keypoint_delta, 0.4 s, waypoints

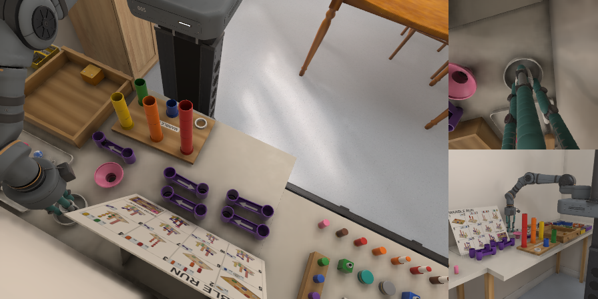R -347 747 215, -1 100 0, 4 0 -100, 34. Base. Camera 791, 9 87 49, 99 -11 0

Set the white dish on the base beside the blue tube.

R503483504501500495498500506 B500500500
